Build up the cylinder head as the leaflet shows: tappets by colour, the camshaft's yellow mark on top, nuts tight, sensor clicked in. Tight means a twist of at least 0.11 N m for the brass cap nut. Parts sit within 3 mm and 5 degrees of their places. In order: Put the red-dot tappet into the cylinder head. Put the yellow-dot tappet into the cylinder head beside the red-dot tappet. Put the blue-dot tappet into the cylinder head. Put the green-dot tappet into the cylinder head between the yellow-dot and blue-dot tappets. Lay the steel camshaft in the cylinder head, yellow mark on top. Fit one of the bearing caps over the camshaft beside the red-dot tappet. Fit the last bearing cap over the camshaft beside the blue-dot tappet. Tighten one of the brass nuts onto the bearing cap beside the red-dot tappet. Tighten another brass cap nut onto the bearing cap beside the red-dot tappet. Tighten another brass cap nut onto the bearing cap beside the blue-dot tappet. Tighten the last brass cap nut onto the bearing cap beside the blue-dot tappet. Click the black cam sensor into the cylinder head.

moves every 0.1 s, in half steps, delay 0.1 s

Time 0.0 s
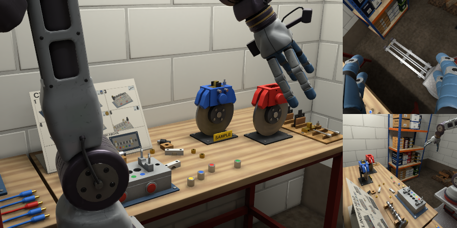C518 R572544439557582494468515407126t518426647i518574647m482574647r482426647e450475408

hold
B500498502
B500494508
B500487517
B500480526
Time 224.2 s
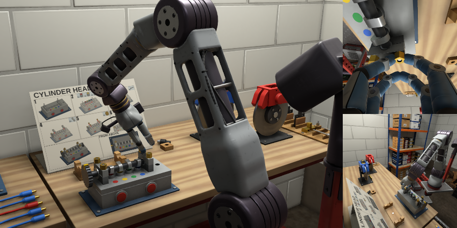C518 R482612521548587507487499599010t518487646i518513646m482504645r482495645e508515453

R500502491499630502500
R498502492499630502500
R496502491497628501500
R495502493497628501500
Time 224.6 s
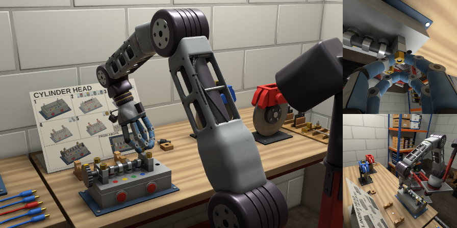C518 R481613518535588468568499573010t518487646i518513646m482504645r482495645e508521465

R493500496497630501500
R492500498497630501500
R492500498499628502500
R493500501499628502500
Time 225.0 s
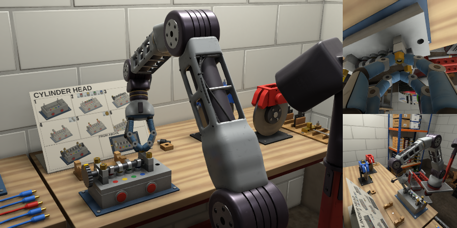C518 R479613517498588452600499494010t518486646i518512646m482504645r482495645e517519468

R492500502499630502500
R493500505499630502500
R493500508499630502500
R496500507499618502500t500518491i500475487m500476486r500524486
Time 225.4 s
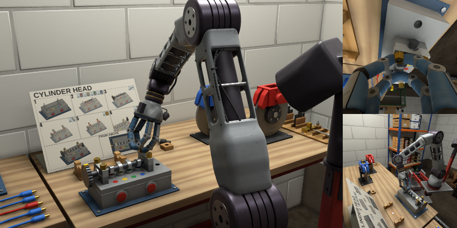C518 R476613518462588472559500419010t518487646i518512645m482504645r482495645e527512457

R498500508501600503500t500499500i500499500m500499500r500501500
R500500504501568503500i500500501m500501500r500499500
R501500503501534503500i500501500
Rt500501499m500500499r500500499
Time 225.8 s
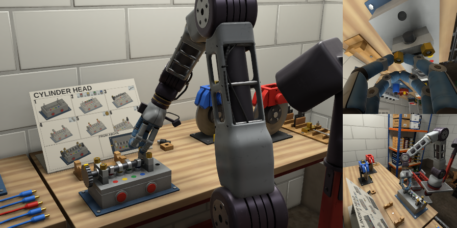C518 R475613520452587494513500401014t518484647i518514646m482507646r482493646e531507447

R499502502500502500500t500500499i500501499
Rt500496500i500504500m500504500r500496500
Rt500491500i500510501m500512501r500488501
Ri500511501m500513501r500487501
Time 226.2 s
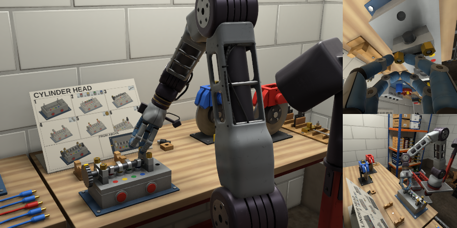C518 R475613520452588494512500401022t518479646i518517645m482511646r482489646e531507447

R498500499500488500500t500497500i500511501
R499500497500462500500t500501500i500509501m500505500r500495500
R500502496500430500500t500503500i500503501m500503500
R504500493500402500500i500497500
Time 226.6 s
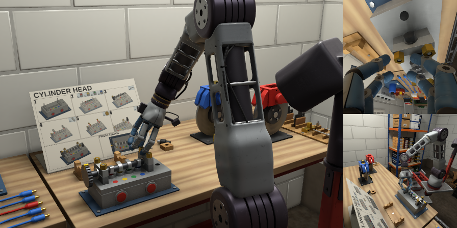C518 R475613519455587483535500406034t518477646i518527647m482521646r482479646e529509452

R510502494501386498500i500496500r500499500
R517502498503380499500i500497500
R509502496500378500500
R508502498500378500500
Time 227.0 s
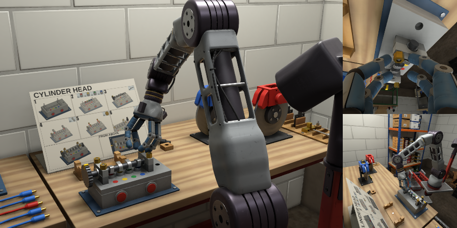C518 R478613517481588456592500460029t518478646i518523647m482522646r482478646e522516465

R507500499500378500500i500499500
R509498500500380500500
R508500502501380498500
R507498504501380498500
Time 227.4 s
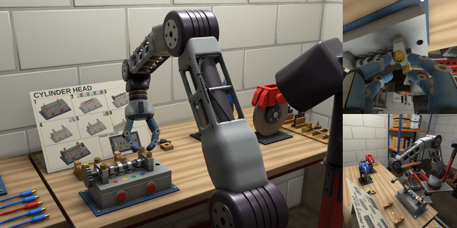C518 R481612517520588456591500542028t518478646i518522647m482522646r482478646e511521468

R505498507500380500500
R505500507500380500500
R504500509500380500500
R501500507503380499500
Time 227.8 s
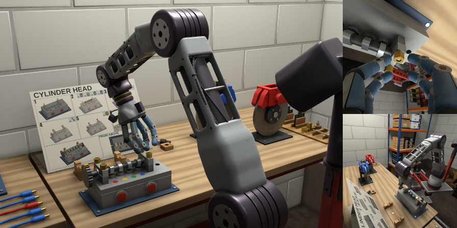C518 R482612520546588486530500595028t518478646i518522647m482522646r482478646e507519460

R500500509503380499500
R498498508500380500500
R495498509500382500500
R494498506502382501500
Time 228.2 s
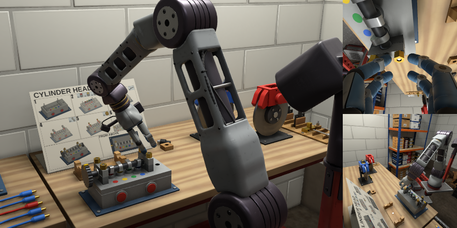C518 R482612523542587525449500586028t518478646i518522647m482522646r482478646e512511447

R494500503502390501500
R495500502500406500500
R495500502500434500500
R497498501500466500500
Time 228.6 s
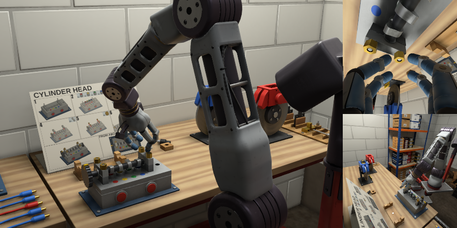C518 R480612524518587545407500537028t518478646i518522647m482522646r482478646e522506436

hold
hold
hold
R499502502500496500500
R499502502500492500500t500501500i500498500m500499500r500501500
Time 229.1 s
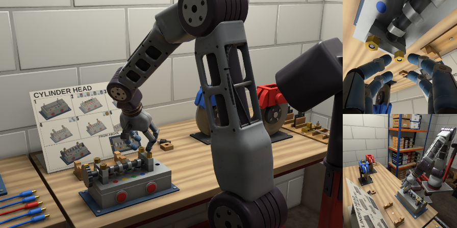C518 R480612524516587546405500533028t518478646i518522647m482522646r482478646e523506436

R500502500500490500500t500504500i500495500m500496500r500505500
R500500500500492500500i500495500
R500500500500494500500t500504500i500495500m500496500r500505500
Rt500504500i500495500m500496500r500505500
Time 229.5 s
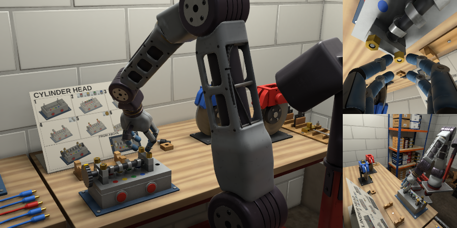C518 R479612525513587547404501527020t518482646i518517647m482519646r482482646e523505435

Rt500504500i500495500m500496500r500505500
Rt500504500i500495500m500496500r500505500
Rt500499500i500500499m500495500r500505500
Ri500500499r500505500
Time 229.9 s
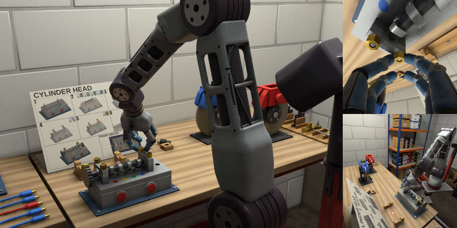C518 R479612524513587547403500526014t518485647i518515647m482514646r482488647e523505435

Rm500495500r500505500
Rm500495500r500505500
Rm500495500r500505500
R500500500500504500500m500495500r500503500
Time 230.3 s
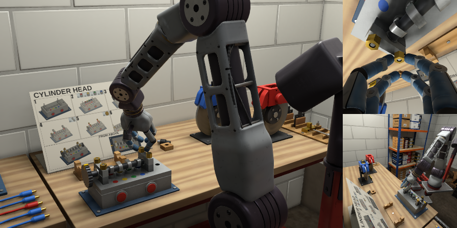C518 R479612524513587547403500526016t518483647i518515647m482509647r482494647e523505435

R503500499500528500500t500506498i500491497m500491496r500509496
R505500498500558500500t500519491i500472486m500474484r500527483
R505502498500590500500t500530483i500458472m500461469r500540468
R506500497500610500500t501531481i500455467m500458465r500543463
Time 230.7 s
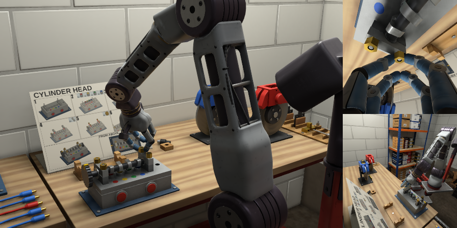C518 R480612524525587542414500550011t518486645i518514646m482506646r482496646e518508440

R506500494498620499500
R505500491500622500500t500531481
R503500490500624500500
R500500491500624500500
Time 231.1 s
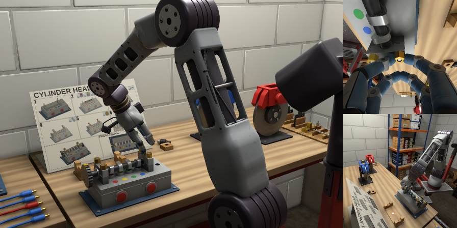C518 R482612522548587511479499598010t518487645i518513646m482505645r482496645e508515453

R500502491497622501500
R498502492499622502500
R498502492499622502500
R495500493498624499500
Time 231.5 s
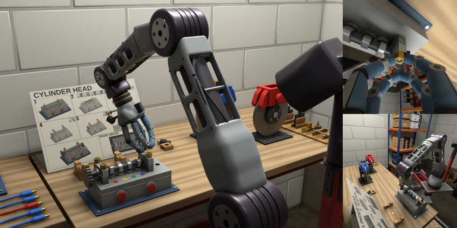C518 R482613518538588471560500580010t518487645i518513645m482505645r482496645e508521465

R494500494498624499500
R493500496500624500500
R494500499500622500500
R493500501499622502500
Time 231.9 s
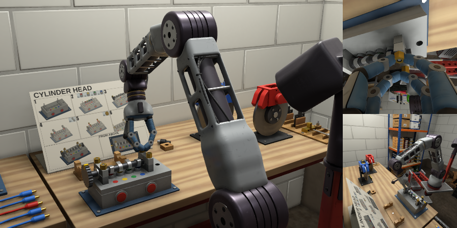C518 R479613517504588452600500507010t518486645i518513645m482505645r482496645e517520468

R492500502499624502500
R494500503500622500500
R495500504500606500500i500457469
R497500505500582500500
